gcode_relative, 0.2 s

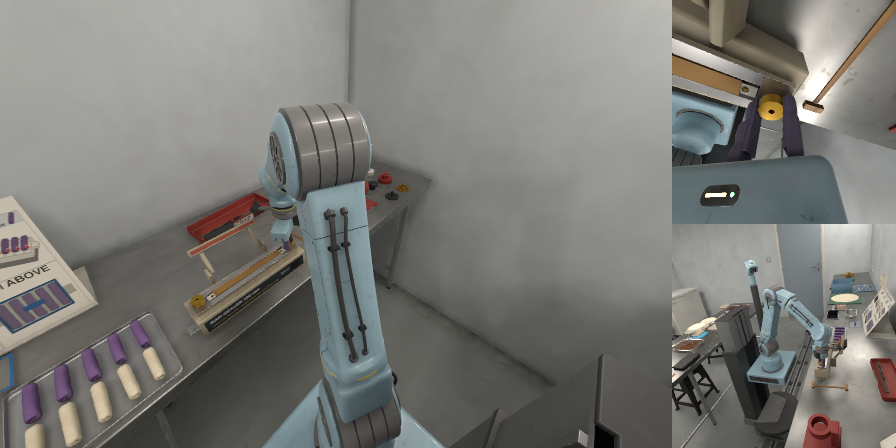R 454 -174 83, 0 0 -100, 62 -78 0, 25. Base. Camera -2 122 550, 53 -58 -62, -74 -68 0

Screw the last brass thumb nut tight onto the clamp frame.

G91 G1 X-5.4 Y-1.5 Z-0.1 A-0.4 B0.0 C-23.3 S0.0
